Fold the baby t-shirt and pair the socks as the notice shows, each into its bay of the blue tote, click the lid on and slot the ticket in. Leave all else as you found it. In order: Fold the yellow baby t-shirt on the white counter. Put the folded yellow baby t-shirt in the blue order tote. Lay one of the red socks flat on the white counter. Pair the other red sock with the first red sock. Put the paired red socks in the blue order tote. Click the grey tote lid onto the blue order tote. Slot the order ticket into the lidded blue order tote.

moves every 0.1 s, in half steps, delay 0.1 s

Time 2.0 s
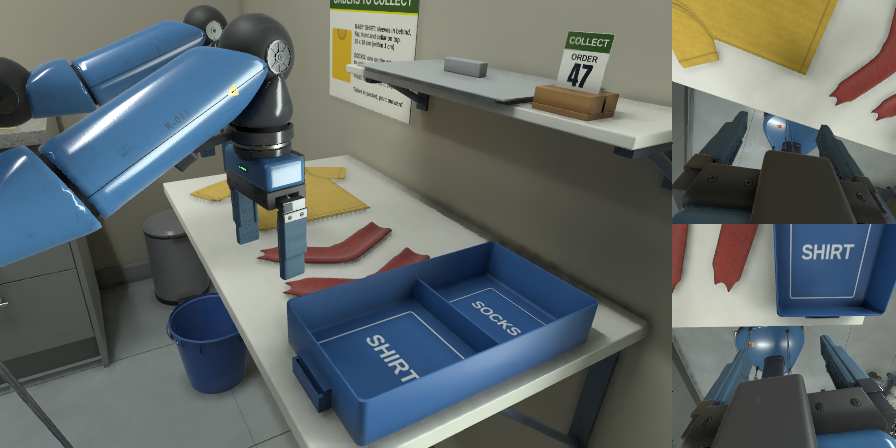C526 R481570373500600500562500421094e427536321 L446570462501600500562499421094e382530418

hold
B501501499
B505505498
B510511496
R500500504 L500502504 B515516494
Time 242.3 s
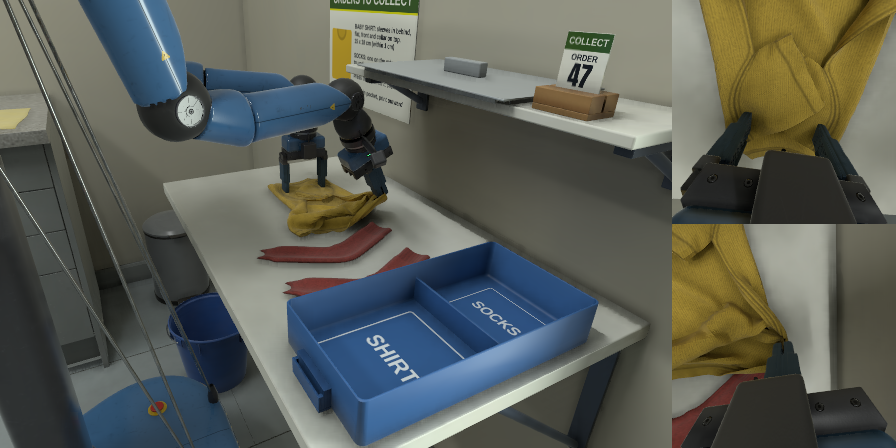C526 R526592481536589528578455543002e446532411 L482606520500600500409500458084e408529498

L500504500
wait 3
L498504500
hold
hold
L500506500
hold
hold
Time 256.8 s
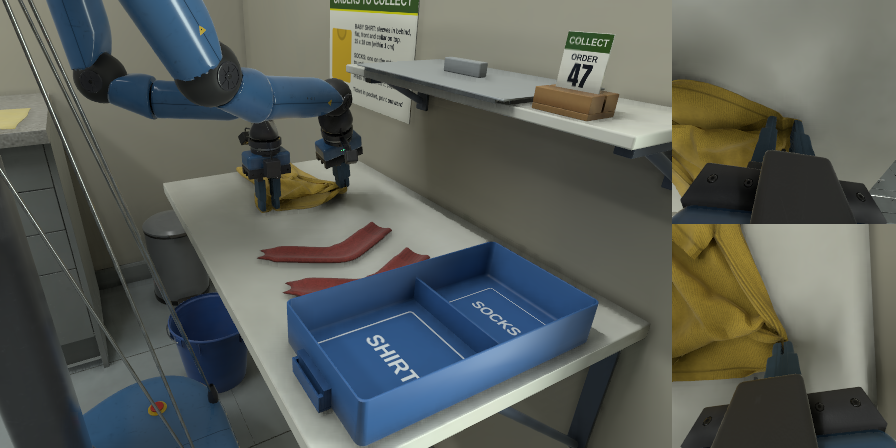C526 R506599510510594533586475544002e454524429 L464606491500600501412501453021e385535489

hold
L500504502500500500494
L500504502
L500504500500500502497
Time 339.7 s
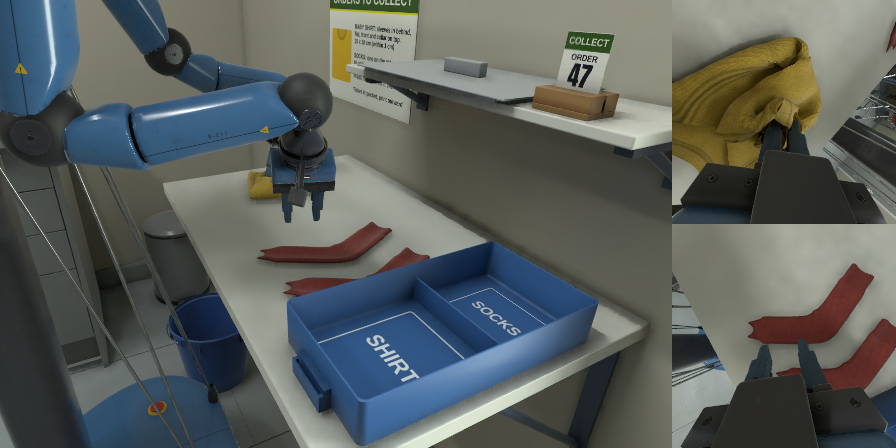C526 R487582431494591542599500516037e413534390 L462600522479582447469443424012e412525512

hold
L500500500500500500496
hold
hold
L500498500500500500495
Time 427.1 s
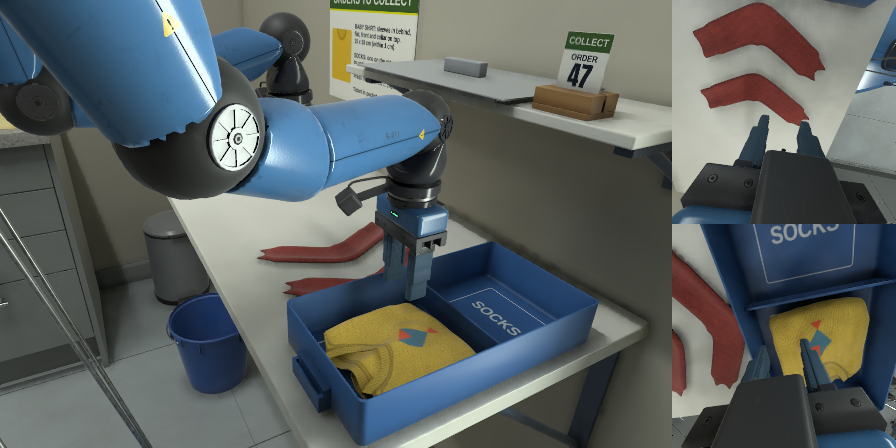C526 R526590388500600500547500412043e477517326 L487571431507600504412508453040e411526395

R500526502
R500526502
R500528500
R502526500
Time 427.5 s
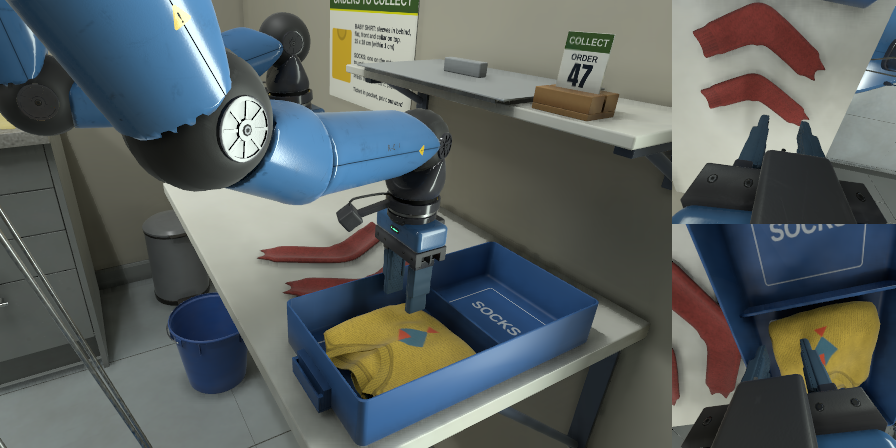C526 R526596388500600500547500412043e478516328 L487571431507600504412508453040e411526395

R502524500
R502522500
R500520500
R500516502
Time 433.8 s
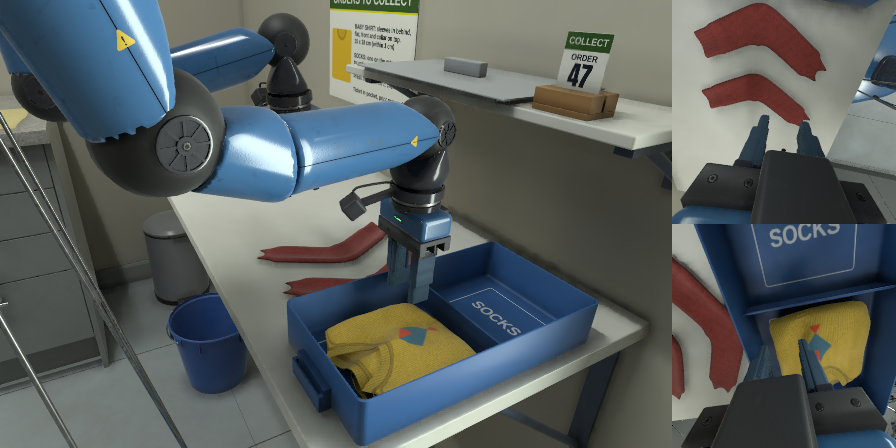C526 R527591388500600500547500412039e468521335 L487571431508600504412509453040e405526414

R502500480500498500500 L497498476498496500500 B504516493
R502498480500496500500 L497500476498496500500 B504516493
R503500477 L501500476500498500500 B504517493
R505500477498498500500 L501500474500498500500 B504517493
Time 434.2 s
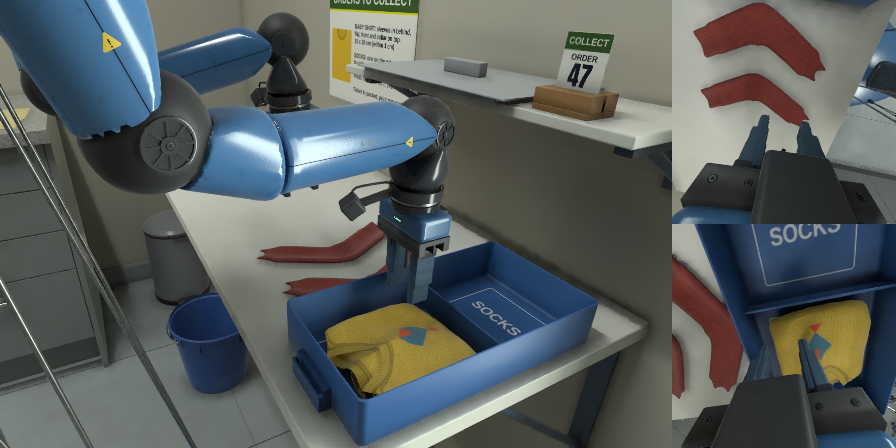C526 R527591388500600500547501412039e465522339 L486571431508600504412508453040e404526421

R504500479498498500500 L499500474500496500500 B504517493
R504500479500498500500 L499500476 B504517493
R503500477500496498500 L499498476500498500500 B504517493
R504500479 L499498474500498500500 B504516493
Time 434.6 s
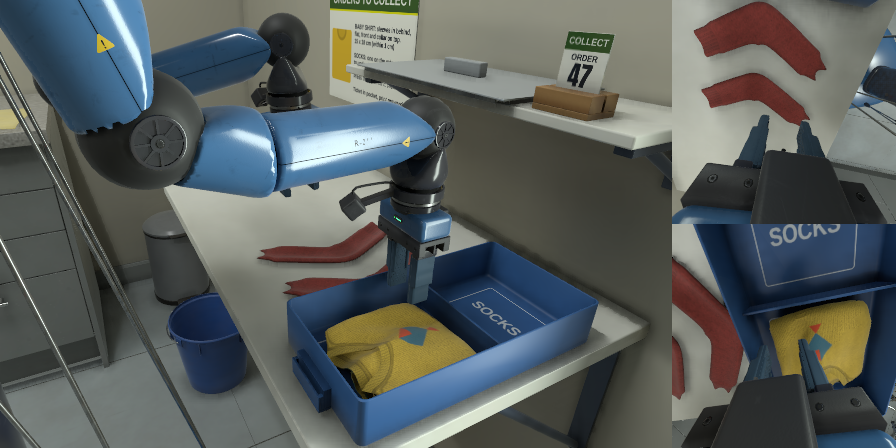C526 R527592388500600500547500412039e462522343 L486571431508600504412509453040e403526428

R502500480500498500500 L499500476500498500500 B503516493
R504500479500498500500 L501500476500498500500 B504516493
R504500479500496500500 L499500476500496500500 B504516494
R504498481 L499500476 B504515494
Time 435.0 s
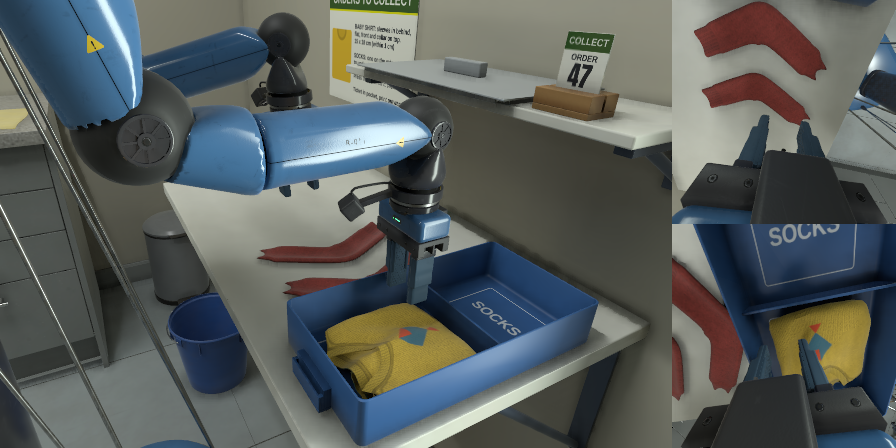C526 R527592388500600500547500412039e459523347 L487571431508600504412509453040e404526435

R504500481500498500500 L499500478498498500500 B503515494
R502500482500498500500 L499498478 B503514494
R502500482 L499498478500498500500 B503514494
R502498482500498500500 L499500478500498500500 B503514494
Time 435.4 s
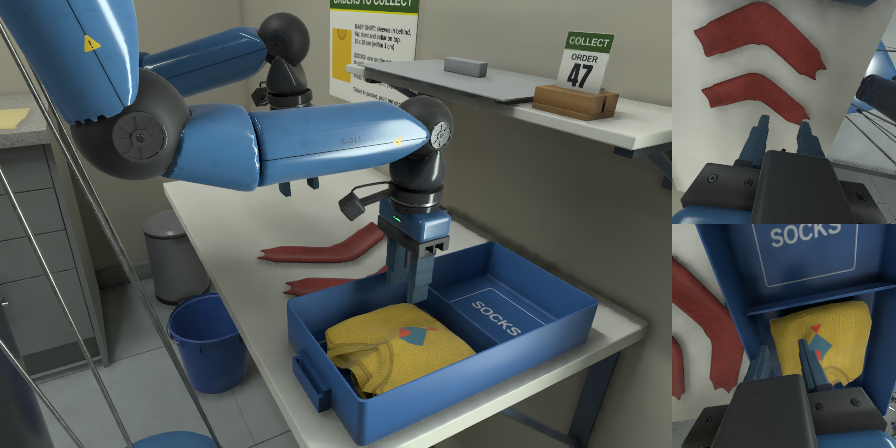C526 R527592388500600500547500412039e457523351 L486571431507600504412508453040e404526441

R502500482500498500500 L500500480500498500500 B503513494
R502500486500498500500 L500500482500498500500 B503512495
R504500485500498500500 L500500482500498500500 B503511495
R504500485 L500500484500498500500 B503511495
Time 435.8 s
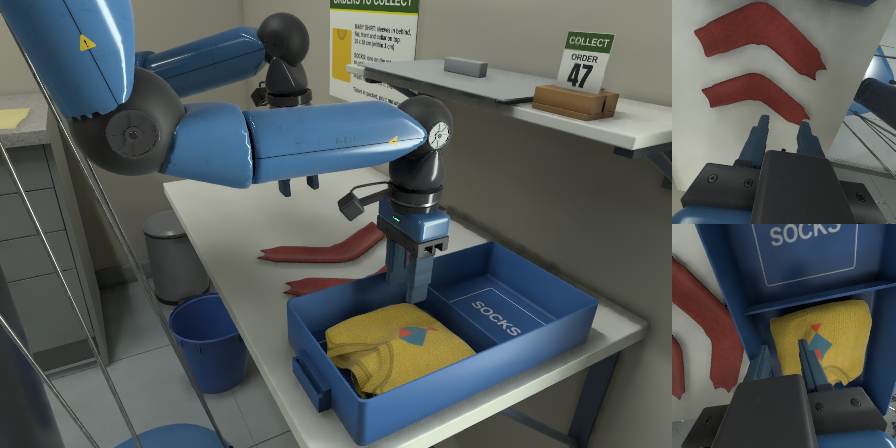C526 R527592388500600500547500412039e455524354 L486571431507600504412509453040e405526446

R502500486500498500500 L500498484 B502510496
R501498488 L500498486500498500500 B502510496
R501498490500498500500 L499500488 B502509496
R501500490 L499500488 B502508497
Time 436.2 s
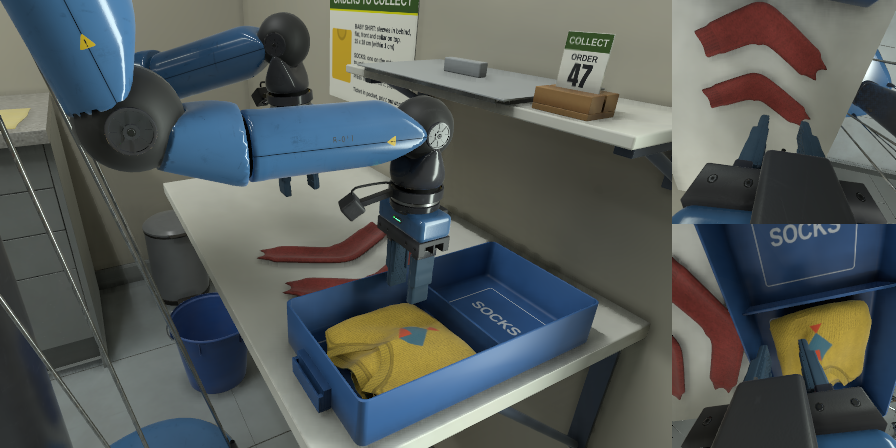C526 R527592388500600500547500412039e453524358 L487571431507600504412509453040e407526451

R501500492 L499500490500498500500 B501507498
R501500492 L499500490 B501506497
R501500492500498500500 L499500490 B501505497
R501500494 L499498492 B501504498
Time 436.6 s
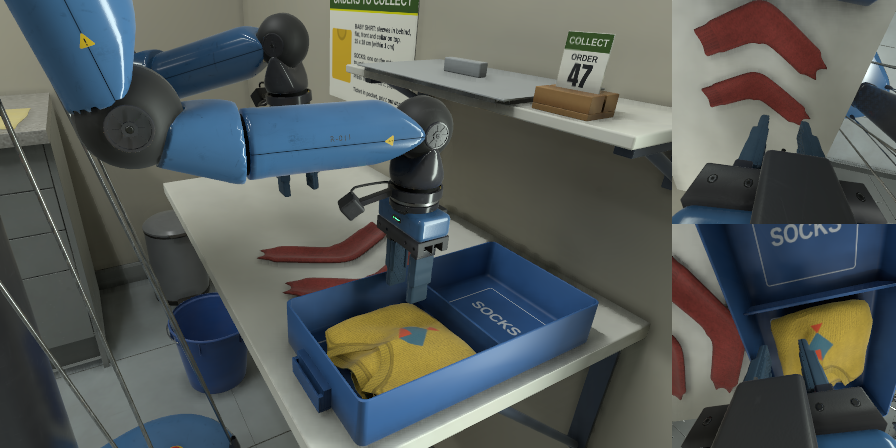C526 R527592388500600500546500411039e452524360 L486571431507600504412509453040e407526453

R502498496 L499498494 B501503499
R500498496 B501502499
L500500498 B501502499
hold
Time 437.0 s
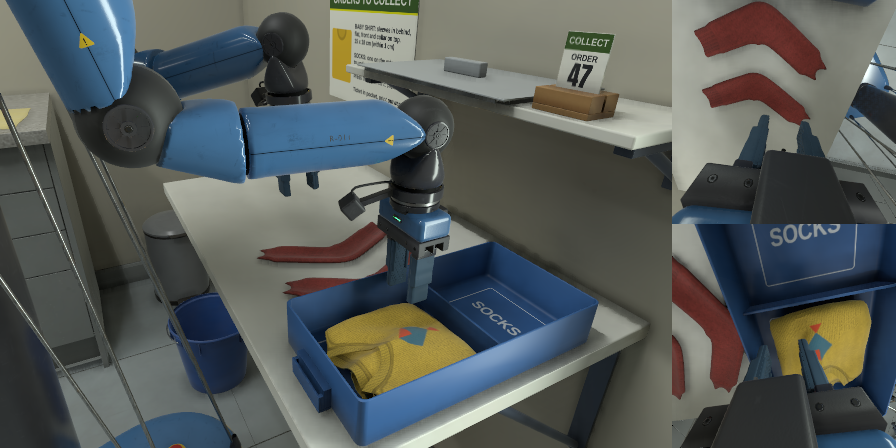C526 R527592388500600500547500412039e452524361 L486571431507600504412509454040e408526455

R500500500
hold
hold
R500490500500496500500 L511502505500498498500
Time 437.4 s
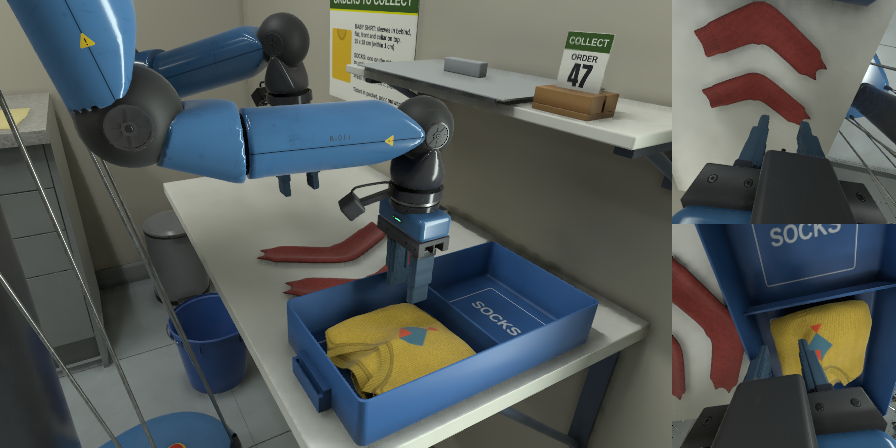C526 R527592388500600500547500412039e452524361 L486571431507600504412509454040e408526455

R498480500500492500500 L523506509500494498497
R496476500500490500500 L530508513500492498500
R496476502500488500500 L534508514500492496500
R494476503500484500500 L536508514500492496500
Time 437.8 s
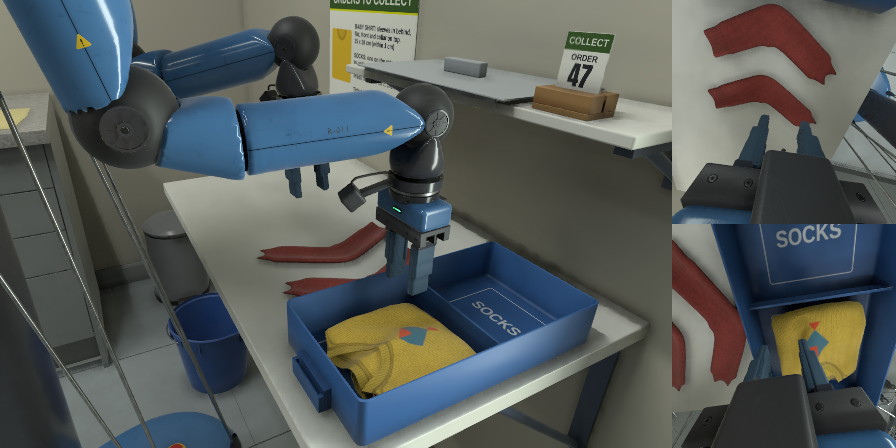C526 R526587388500600500552500415039e451524361 L492572433509600504414510450040e411526454

R490476503500482500497 L538508512500492496500
R476478505500478500500 L538508512500490496500
R465478508500474500500 L538508512500490496496
R453482511500472500500 L539508510500490496500
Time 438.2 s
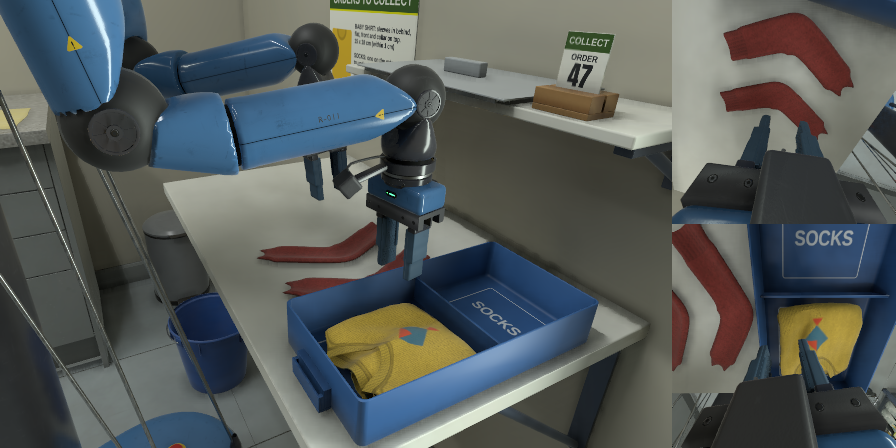C526 R523582389500600500565500424039e449525360 L500574436511599504418511444033e416525453

R449486514500472500500 L539508508500490496500
R452494518500470500500 L537506506498490496500
R458498521500468500497 L537506504498488496500
R460500523500468502500 L536508502500488498500
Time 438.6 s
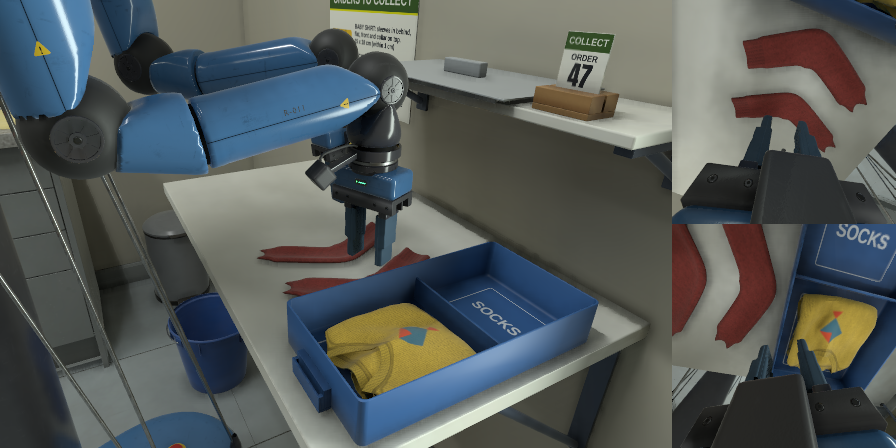C526 R512580393501600500580500440033e441526358 L508576437513599504423513437033e422524452

R460500523500468502500 L538506500500490498497
R461500525500468500500 L536506498498490498500
R461500527500470500500 L534506494498490498500
R463500528500470500500 L533506492500490498500
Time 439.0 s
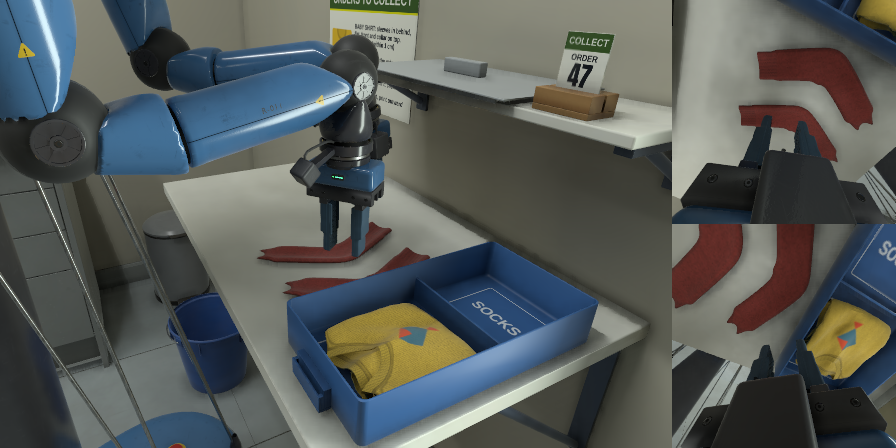C526 R504580398501600500592500461033e436526356 L517578437513599504429513431031e429522451

R463500528500470500497 L531504490500490498500
R467498530500472500500 L529504491498490498500
R469498530500474502500 L529504489498490498500
R471500529500476502496 L525504489500492498500
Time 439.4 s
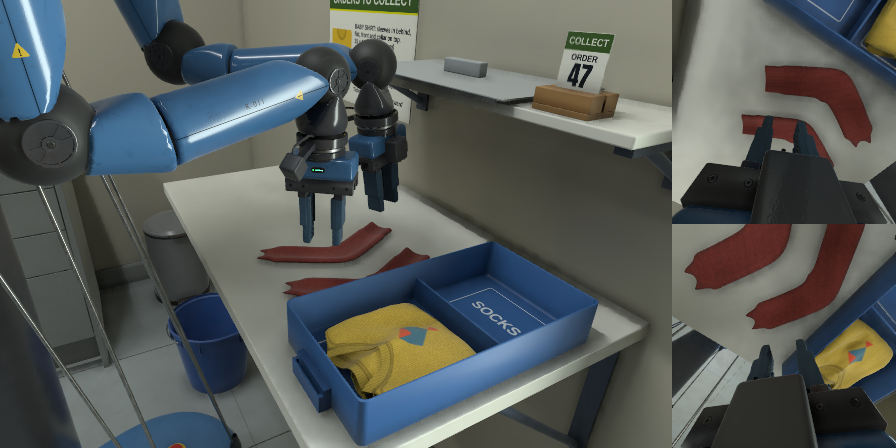C526 R496580405501600500598499482030e434526355 L523579435514599505434513426030e436519450

R473500527502478500500 L521502490500494498500
R477500525502480500500 L519502488500494498500
R480500522500482502500 L515500488500494498500
R487500514 L509500493498496500500
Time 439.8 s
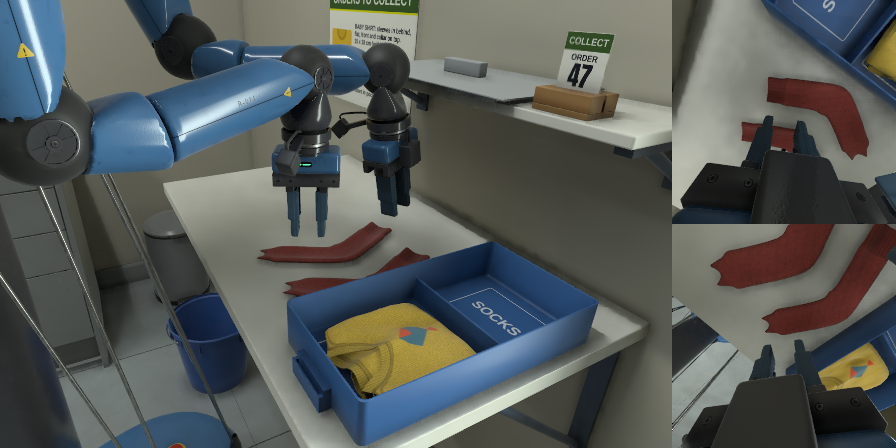C526 R491580410500600500600500499029e433526354 L528580433515599505439513422030e441517448

R496500504500498500500
L500500500500500500500
hold
hold
R500508500e500510500 L498510500e500510500
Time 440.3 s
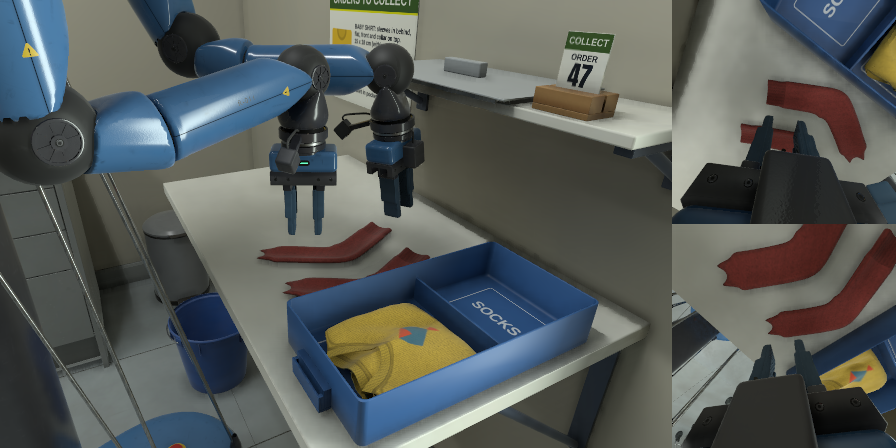C526 R490580412500600500600500502029e434526355 L529580432515599505440513421030e443516447

R500526500e500526500 L500526500e500526500
R500540500e500538500 L500540500e500538500
R500548500e500542498 L500548500e500540500
R500550500e500540498 L500550500e500540500
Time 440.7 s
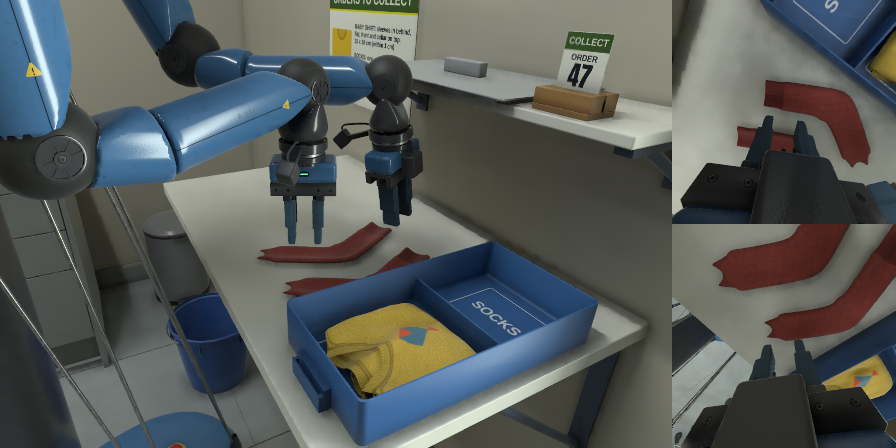C526 R490585412500600500600500501029e434531355 L529585432515599505440513421030e443521447

R500544500e500540500 L500542500e500540500
R500534500e500540500 L500534500e500540500
R498524500e500540500 L500524500e498540500
hold
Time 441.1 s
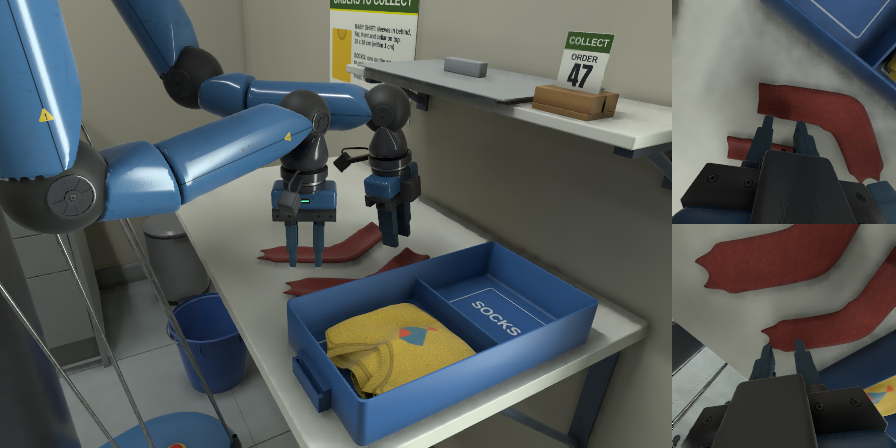C526 R490595412500600500600500501029e433540355 L529595432515599505440513421030e443530447

hold
hold
L498502500
R500500500
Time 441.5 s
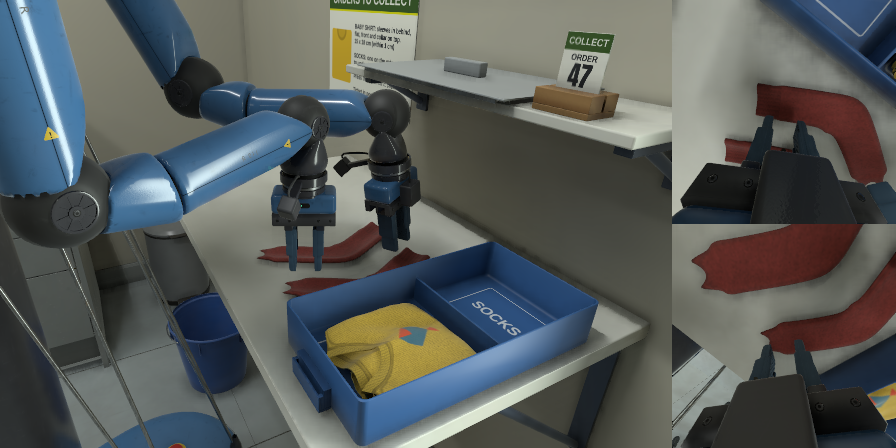C526 R490596412500600500600500501029e433543355 L529596432515599505440513421030e443532447

R500502500 L502502500
R500506500 L510504503498500504500
R500510498 L517506506497500506500
R500512498 L521510508497500508500
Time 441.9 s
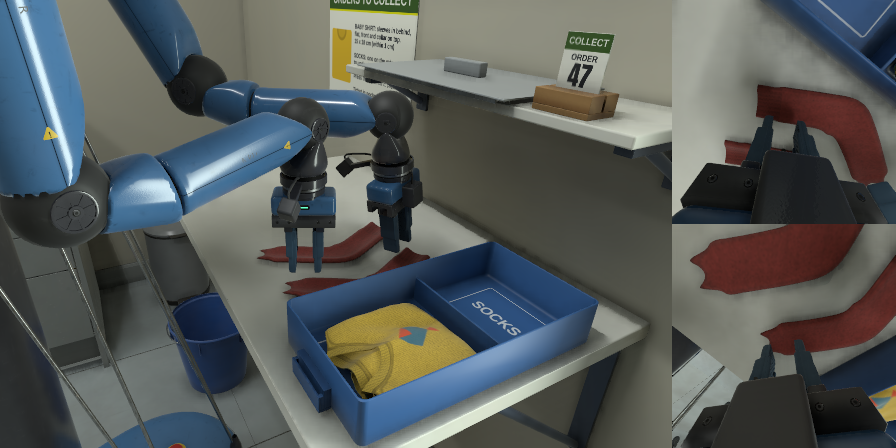C526 R490597412500600500600500501029e434543355 L530597432513599504439511421030e444532447

R502514500 L521514508497500510500
R500516500 L519514504497500512500
R500516498 L512514503497500510500
R500516498 L508514503497500506500
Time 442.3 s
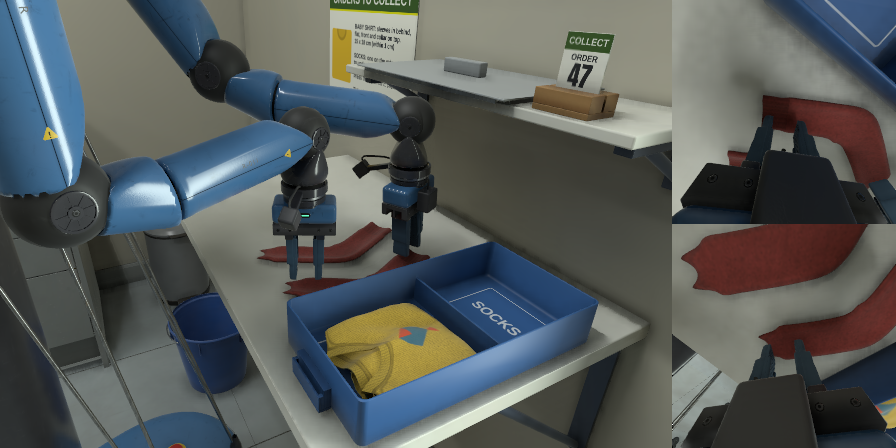C526 R490601411500600500600500501029e433543355 L535600434505600502439504421030e454526447

R500516498500498500500 L504516504498500504500
R498516498 L504516502498500504500
R500514500 L502516500
R500512500 L502514500498500502500
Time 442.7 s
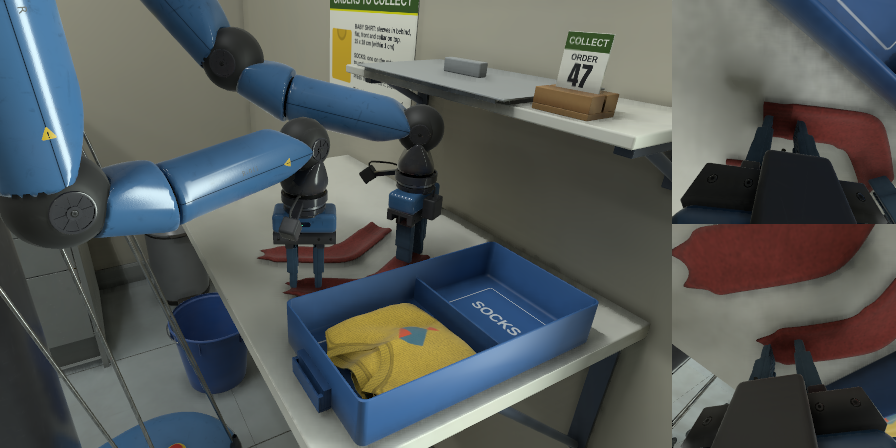C526 R490604411500600500600500502029e433543355 L536604434501600500439501421030e460521447

R500510500 L500512500
R500504500500500500497 L500504500500500500497
R500500500500500500496 L498500500500500500496
R500498500502500500509 L500500500500500500508
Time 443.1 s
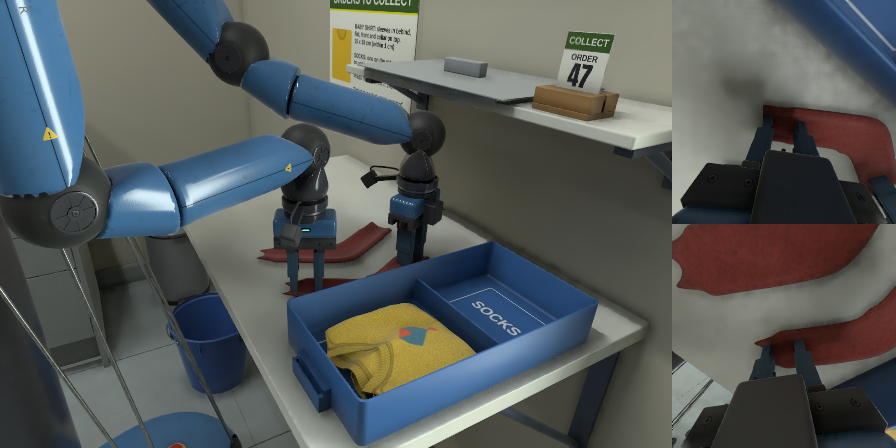C526 R490606411500600500600500502029e433543355 L536606434500600500439500421030e462519447

L500500500
R500500498500500500490
R500500498498500500503
hold
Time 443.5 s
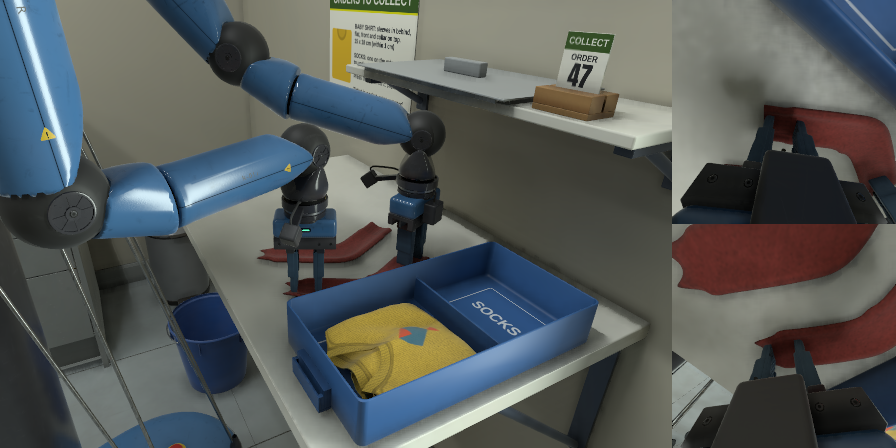C526 R490606411500600500600500502028e433543355 L536606434500600500439500421028e462519447

hold
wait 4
R500502500 L500502500
L500504500
R500502500
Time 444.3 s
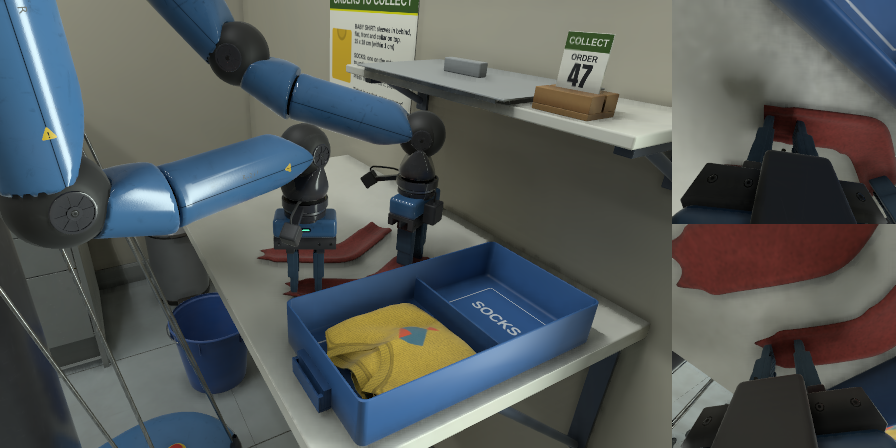C526 R490606411500600500600500502028e433543355 L536606434500600500439500421028e462519447

R500502500 L500502500
R500502500
R500504500 L500504500
hold
R498502500500500500497 L500504500500500500497
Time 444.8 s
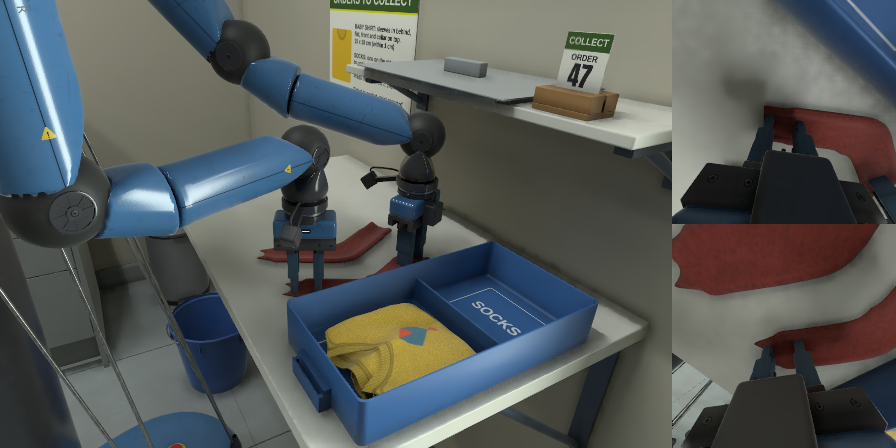C526 R490606411500600500600500502028e433543355 L536606434500600500439500421028e463518447

hold
R500504500 L498506500
hold
R500504500
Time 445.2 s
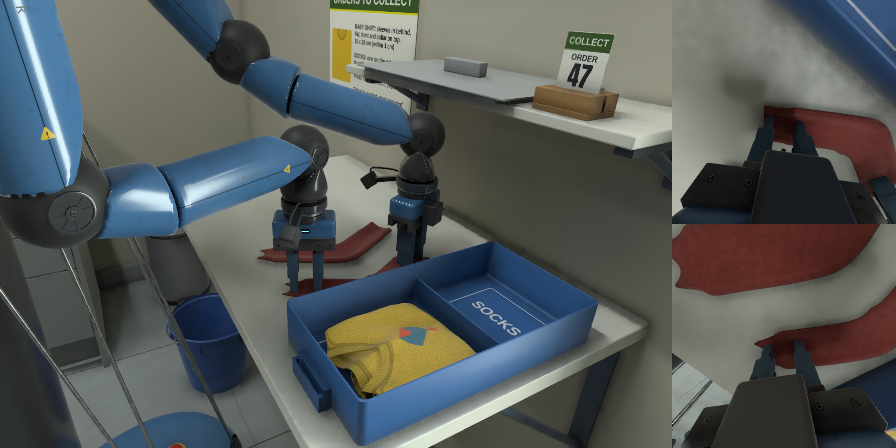C526 R490606411500600500600500502028e433543355 L536606434500600500439500421025e463518447

L500504500
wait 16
R500506500
hold
R500504500
hold
hold
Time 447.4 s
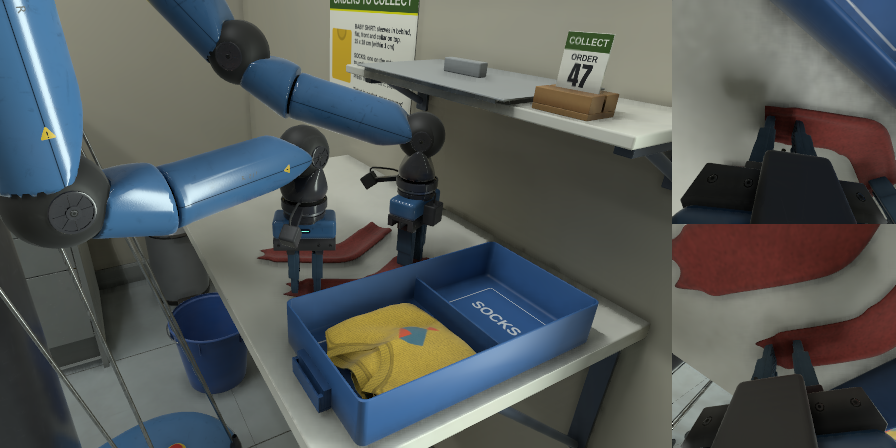C526 R490606411500600500600500502025e433543355 L536606434500600500439500421025e463518447

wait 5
L500506500
hold
hold
hold
L498504500
hold
hold
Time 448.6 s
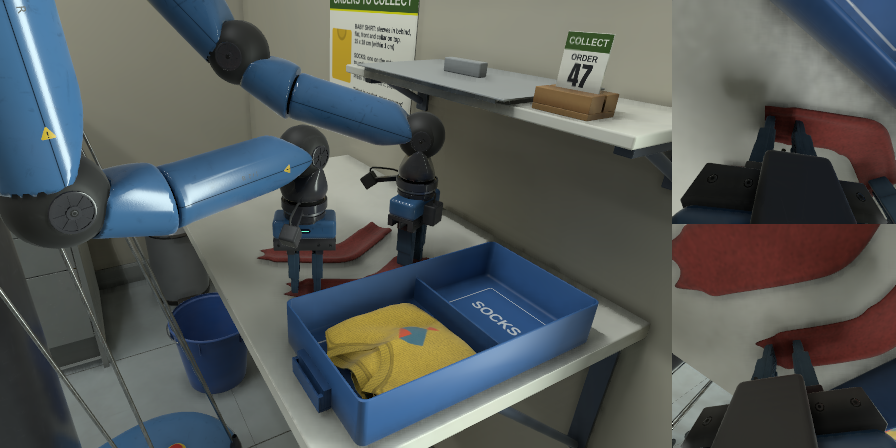C526 R490606411500600500600500502025e433543355 L536606434500600500439500421025e463518447

L500506500
hold
hold
hold
L498504500
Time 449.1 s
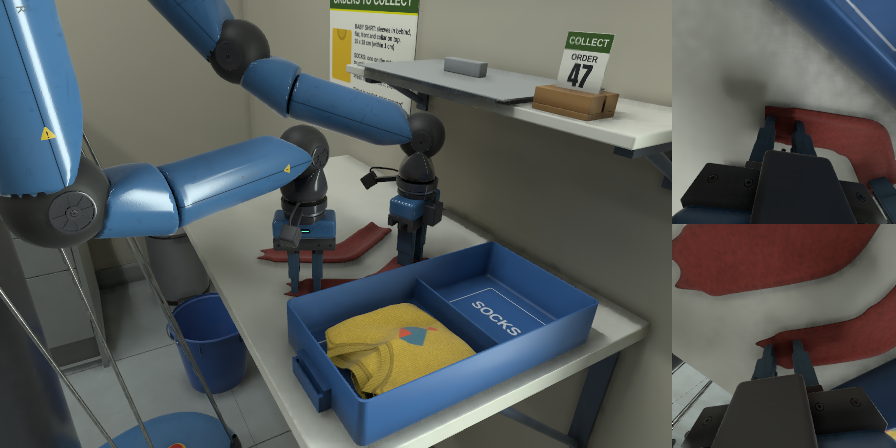C526 R490606411500600500600500502025e433543355 L536606434500600500439500421025e463518447

hold
L500506500
hold
hold
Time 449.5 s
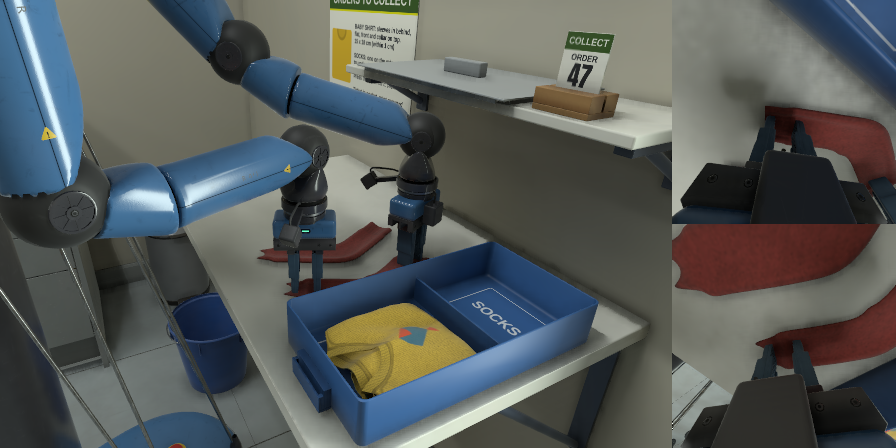C526 R490606411500600500600500502025e433543355 L536606434500600500439500421025e463518447

R500506500
hold
R500504500500500502496 L498506500500500500496
R502504500
R504506500500500500492 L498506498500500502492
R504504500 L496504496
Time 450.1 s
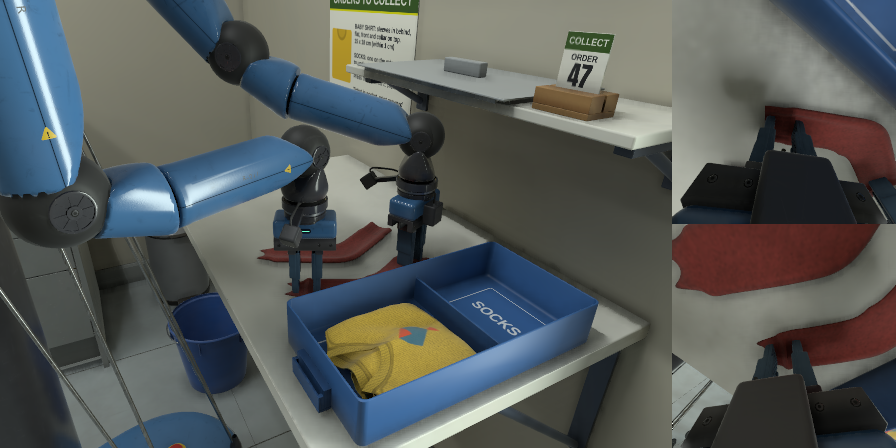C526 R490606411500600500600500502021e434543355 L536606434501600500439501421025e462519447

R504504500500500500497 L496506496500500500490
L496506496
R504504500500500502497 L496506496500500500496
R506506499 L496506496
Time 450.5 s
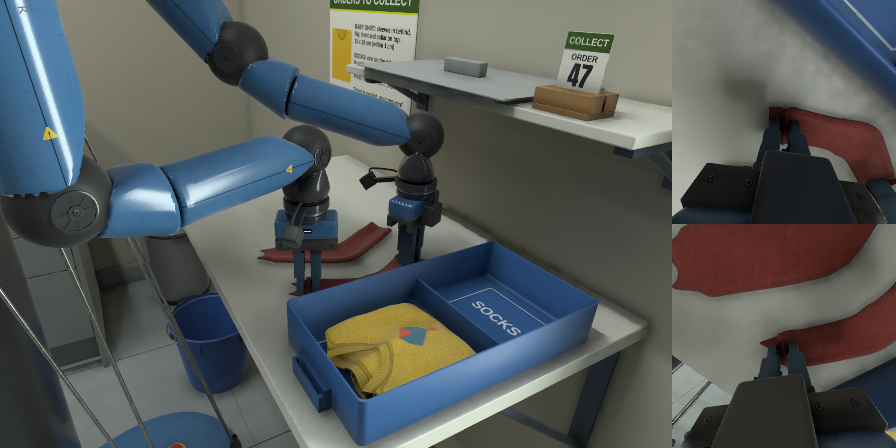C526 R491606411500600500600500502014e434543355 L535606433501600500439501421014e462519446

R506504499500500500497 L496506496500500502497
R506504499
R506506497500500500497 L496506498500500500497
L496506496
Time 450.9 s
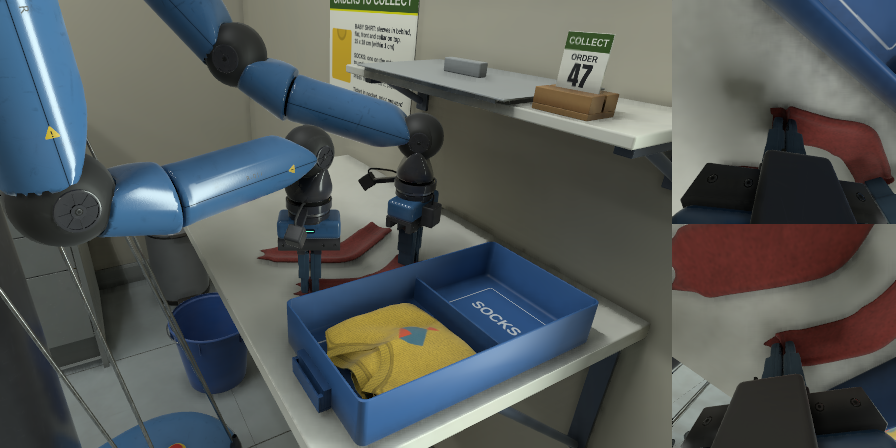C526 R492606411500600500600500502006e434543356 L535606433500600500438501421006e462519446

R504504500 L496506496
L496506498
R504506500 L496506498
R504506500500500500490
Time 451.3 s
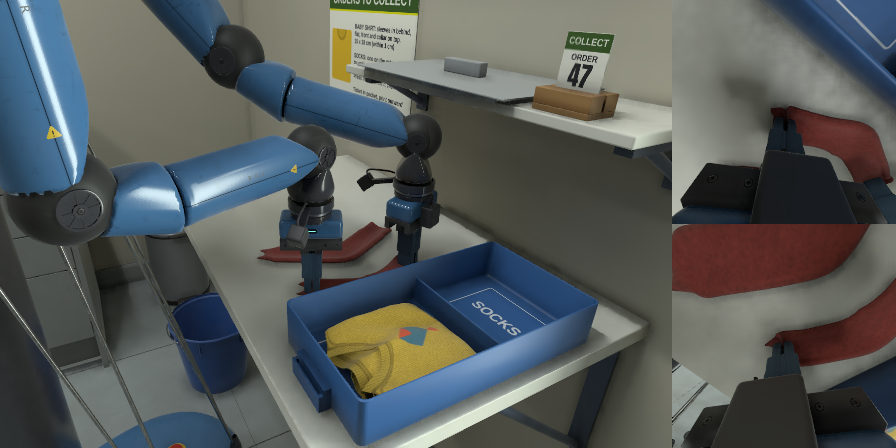C526 R492606411500600500600500502002e435543356 L534606432501600500438501421004e460520446

L496508500
R500504498 L498508500
hold
hold
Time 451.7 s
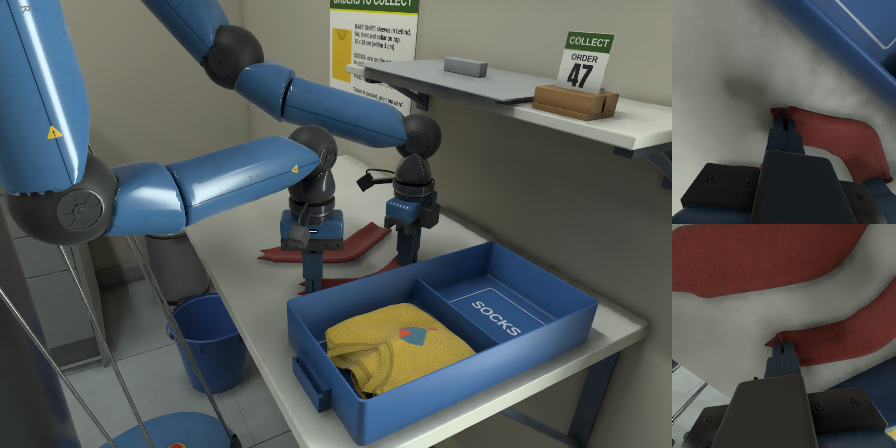C526 R493606411500600501600500502002e435543356 L534606432501600500438501421004e460520446

hold
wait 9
R500500500500500502500 L496502500
R500494498502502504500 L496496500500500498500
R502488498504502504500 L498490500502500496500
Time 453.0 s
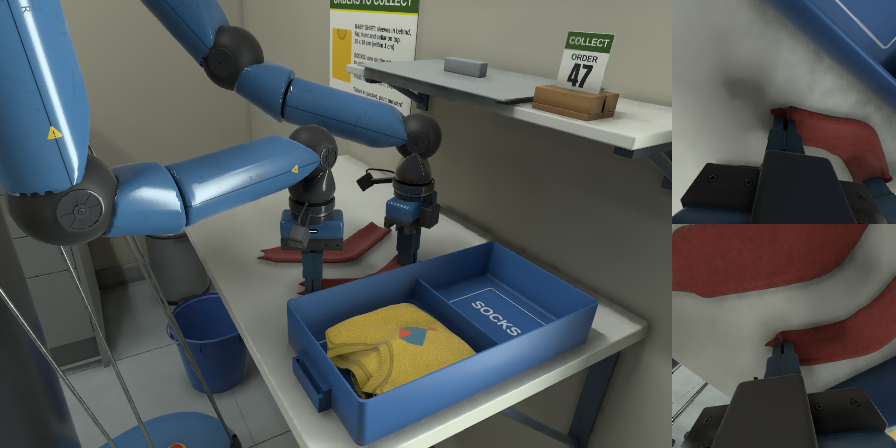C526 R493606411499600501600501502002e435543356 L534606432501600500438501421004e460521446

R500482500504500504500 L498484500502500496500
R498480500504500504500 L498480500501500494500
R500478500506500503500 L498480500501500494500
R500478500506500503500 L500478498501500492500
